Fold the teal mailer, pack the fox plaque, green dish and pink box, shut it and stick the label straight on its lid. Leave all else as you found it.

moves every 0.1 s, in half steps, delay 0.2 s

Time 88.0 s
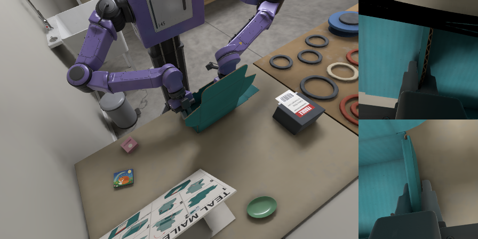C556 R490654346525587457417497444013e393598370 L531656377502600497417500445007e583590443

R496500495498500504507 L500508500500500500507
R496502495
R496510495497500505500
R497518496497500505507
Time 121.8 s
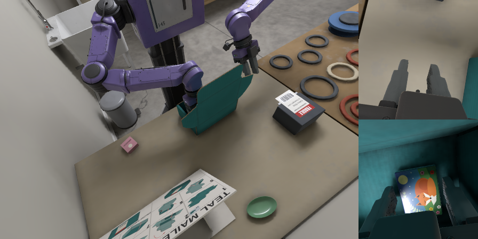C556 R501657355510598484416500445069e412594364 L560635387532587462417506445030e599571468

R500500500
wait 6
R498480499 L526476498
R498458499 L556454496
R500430500e499472493 L582444494
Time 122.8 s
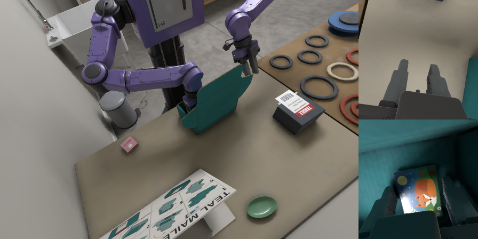C556 R501657355510598484416500445069e412594364 L561635387532587462417506445030e599570469

R501414503e498464492 L593454496
R502402501e500458491 L600466495
R496400503e496448491 L603474494
R474406515e480452496 L603480494
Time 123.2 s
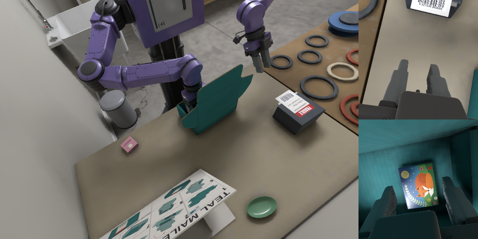C556 R501645355510598484416500445069e412587363 L575626386532587462417506445030e601568479

R448414533 L599484494
R422432549 L567490497
R408450557e414468517
R401466562e407476525 L506498501
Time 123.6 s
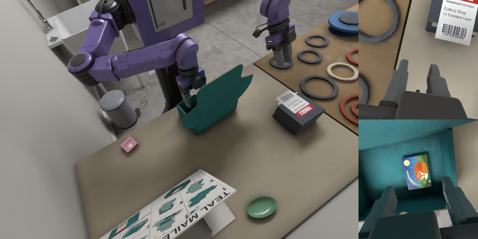C556 R496628359511598484416500445069e404579363 L593623384531587462417506445030e601569485

R403478562e413484531
R433488544
R465496522
hold
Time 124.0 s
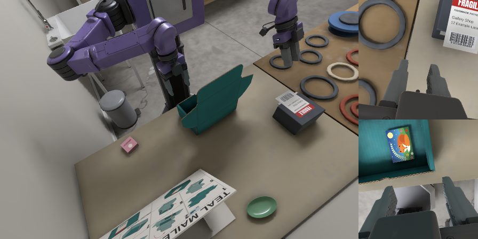C556 R479622369511598483416500445069e389575367 L595622384532587462417506445030e601569486

L501502498
hold
R500500500
hold
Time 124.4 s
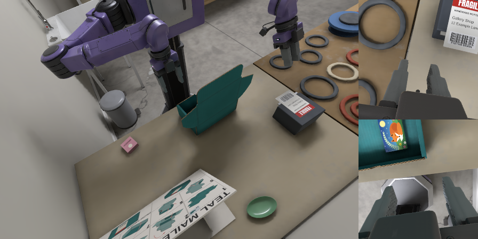C556 R477622371510598484416500445069e388575368 L595622384532587462417506445030e601569486

hold
L498500499
hold
hold
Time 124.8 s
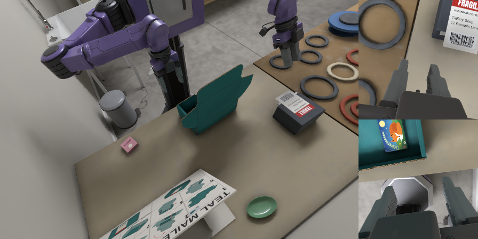C556 R477622371510598484416500445069e388575368 L595622384532587462417506445030e601569486

L499498502
hold
hold
B503500497
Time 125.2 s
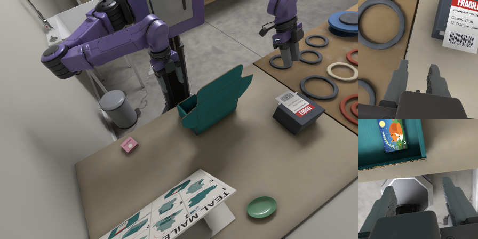C556 R477622371510598484416500445069e388575368 L595622384532587462417506445030e601569486

B513500488
B527499475
L501504489 B540499462
B551498453
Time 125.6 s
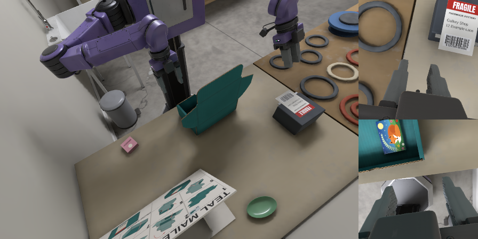C556 R475621367510598483414499448069e387575366 L593621377530586460415506448030e604569476

R498504490 B558497446
L497502496 B561497442
B560497444
B557497448
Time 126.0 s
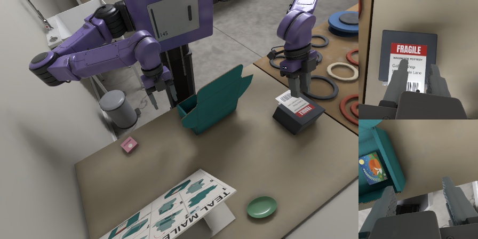C556 R467622343507598482407500462069e379575358 L585622334524587456408506462030e611569432

B549498454
B538498465
R501498507 B525499477
R502496510 L502494510 B512499490
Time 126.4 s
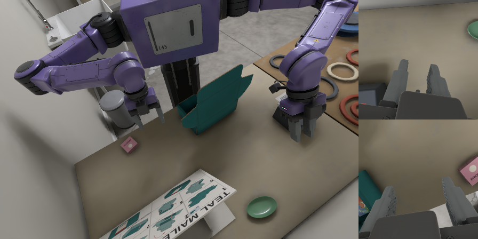C556 R456622324504598482403500476069e372575351 L572623298518587454403506475030e612569393

L503494511
hold
hold
hold
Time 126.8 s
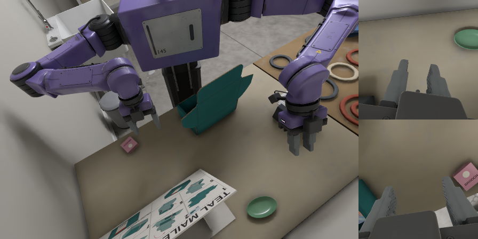C556 R455621323504598481403500477069e371575350 L571622295517587453403506476030e612569388

hold
hold
hold
hold
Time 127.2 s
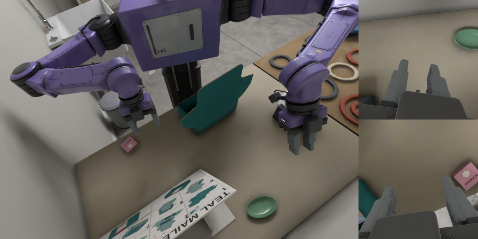C556 R455622322504598482403500477069e371575350 L571622295517587453403506476030e611569388

hold
hold
L479500475503522499509 B500500500
L460500451505544498521
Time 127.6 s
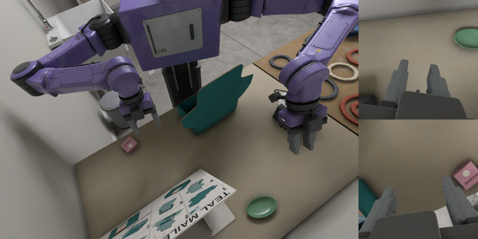C556 R455622323504598482403500477069e371575350 L571622295517587453403506476030e611569388

L439500427510568498500
L428502414513580498513e458508425
L420504407513586498500
L419512409512588499512
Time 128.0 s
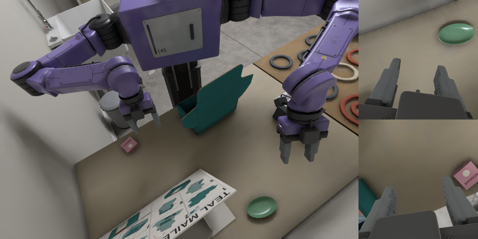C556 R455622323504598481403500477069e371575350 L562622284502589455401507511064e607569379

L425532416510590498500
L433554426510590498500e417542417
L445580441510590498500e410558422
L456596458512588499500e402564429
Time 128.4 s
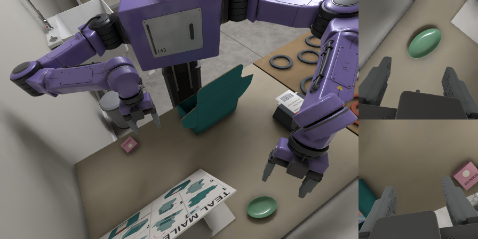C556 R455622323504598481403500477069e371575350 L549627269481593467422506562076e594573363

L471600478510580498500e409558446
L484590491507568499500e416548457
L493558501504544500500e446530478
Le473514488
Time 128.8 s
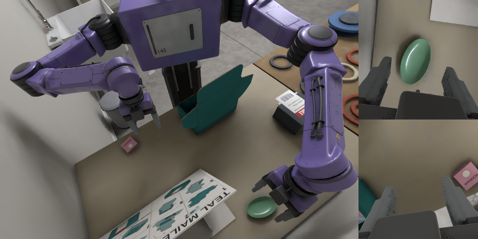C556 R455622322504598482403500477069e371575350 L543644263470594487461500592076e578583352

L499506502
hold
hold
hold
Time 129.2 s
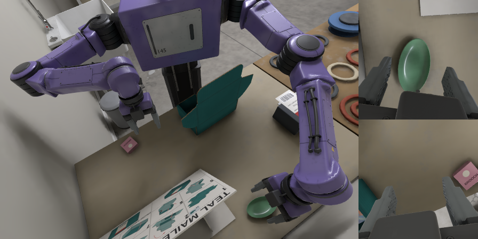C556 R455622323504598481403500477069e371575350 L542647263468594490470500595076e574585350

hold
hold
L503500499
hold
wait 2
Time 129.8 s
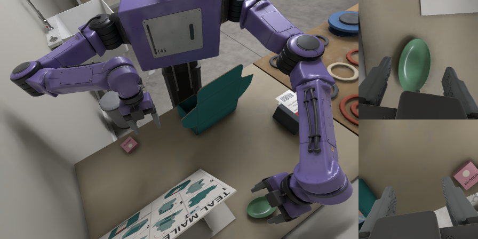C556 R455622323504598482403500477069e371575350 L542647263468594490470500595076e574585350

L501520498499500497500
L502538496499498497500
L501550498
L499548497500498500490
L498534499
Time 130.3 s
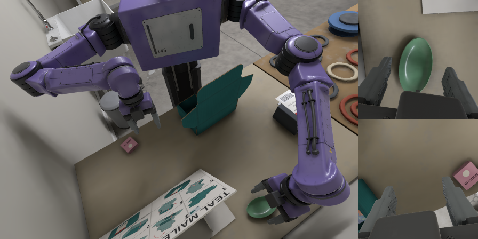C556 R455622323504598482403500477069e371575350 L543652263470595490469500595076e572587350

L500518500
hold
hold
L500500500500500500485
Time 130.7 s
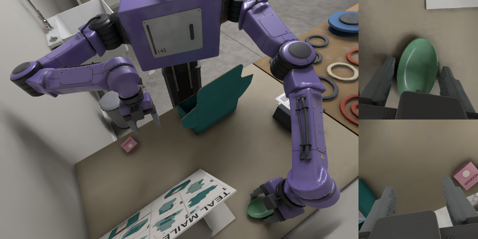C556 R455622322504598482403500477069e371575350 L543657262469595490469500595066e570589350

hold
L500500500
L500494500
L500484500
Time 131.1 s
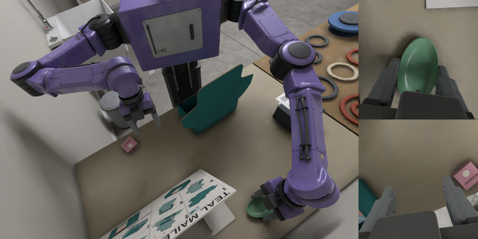C556 R455622323504598482403500477069e371575350 L543657262470595490469500595054e570589350

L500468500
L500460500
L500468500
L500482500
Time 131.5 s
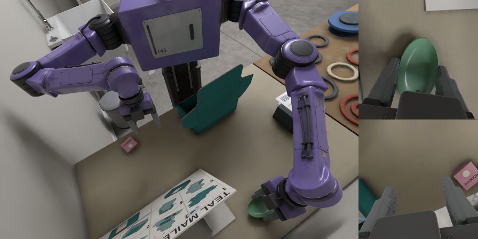C556 R455622322504598482403500477069e371575350 L543653262470595490469500595054e572587350

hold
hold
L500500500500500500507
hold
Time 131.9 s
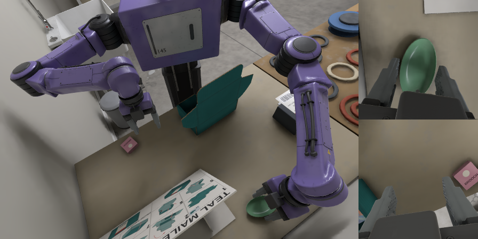C556 R455622323504598482403500477069e371575350 L543651262469595490469500595055e572586350

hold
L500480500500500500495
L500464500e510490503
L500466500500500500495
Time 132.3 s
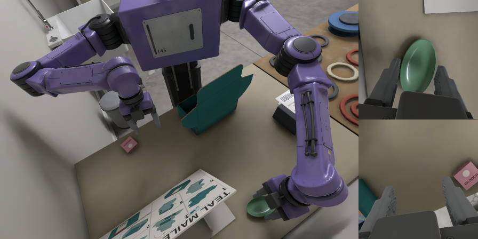C556 R455622323504598482403500477069e371575350 L543650262469595490469500595047e573585350

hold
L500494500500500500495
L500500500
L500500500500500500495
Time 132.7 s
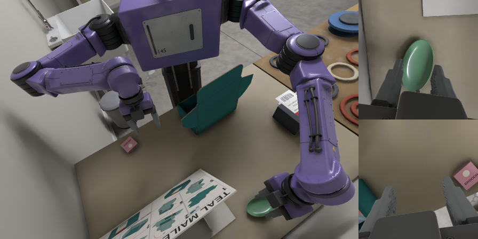C556 R455622323504598482403500477069e371575350 L543646262470595490469500595037e574584350

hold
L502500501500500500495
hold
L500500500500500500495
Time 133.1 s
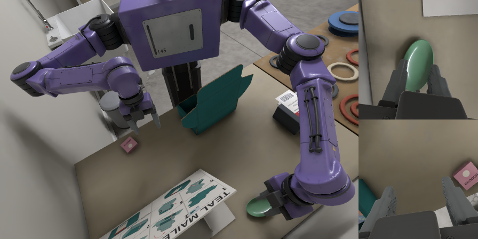C556 R455622323504598482403500477069e371575350 L543646262470595490469500595027e574584350

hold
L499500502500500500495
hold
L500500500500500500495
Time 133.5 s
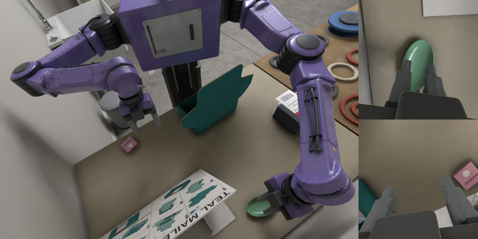C556 R455622323504598482403500477069e371575350 L543646262470595490469500595017e574584350

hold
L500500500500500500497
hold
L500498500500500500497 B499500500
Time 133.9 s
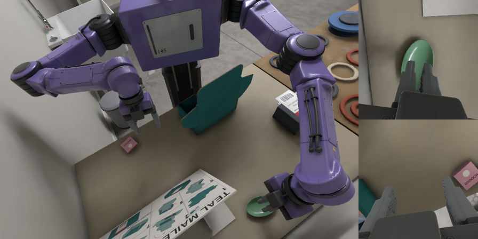C556 R455622323504598482403500477069e371575350 L542646262470595490469500595007e574584350

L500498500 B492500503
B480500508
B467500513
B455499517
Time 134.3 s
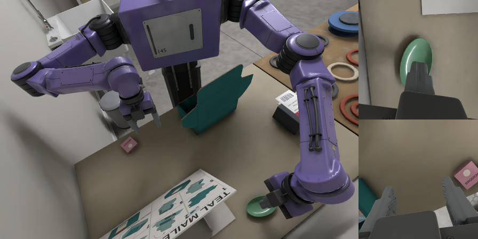C556 R456622325504598482403500476069e371575353 L544647266470595490468499595000e574584355

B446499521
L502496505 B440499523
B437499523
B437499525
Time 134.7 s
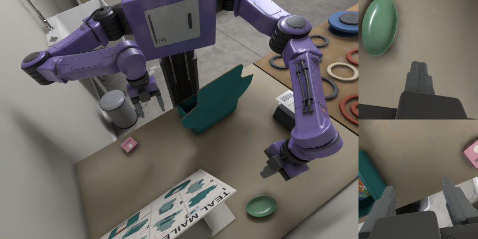C556 R459622346505598482404500470069e373575368 L550646293470595488462500593000e575584382

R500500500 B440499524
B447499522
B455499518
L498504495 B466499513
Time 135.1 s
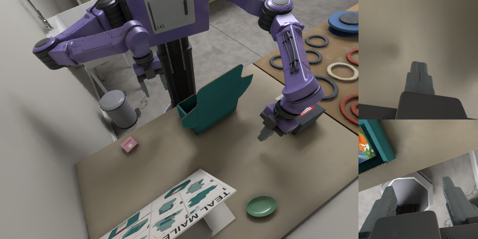C556 R460621371507598482407500464069e373575386 L556645324471595486456500590000e574584414

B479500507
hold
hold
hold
